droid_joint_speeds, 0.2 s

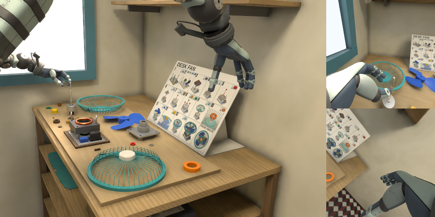R joints 143 -10 -35 79 -40 -25 18, 621 -259 312, 0 0 -100, 100 0 0, 81, tips 13 -10 103, 18 89 104, 3 90 105, -11 90 102. L joints 151 73 -35 61 -49 -36 6, 452 591 151, 38 -71 -60, -88 -48 0, 26, tips 12 -20 104, 19 -59 106, 5 -58 105, -8 -34 56. Torso joints 702. Base. Camera 122 -782 469, 50 81 -30, 86 -52 4

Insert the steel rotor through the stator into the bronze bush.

[0.00, 0.00, 0.00, 0.00, 0.00, 0.00, 0.00, 0.00, 0.000, 0.000, 0.000, 0.000, 0.000, 0.000, 0.000, 0.000, 0.000, 0.000, 0.000, 0.000, -0.27, 0.26, 0.46, -0.09, 0.21, -0.09, -0.18, 0.68, 0.000, 0.000, 0.000, 0.000, 0.000, 0.000, 0.000, 0.000, 0.000, 0.000, 0.000, 0.000, 0.000, 0.000, 0.000, 0.00]
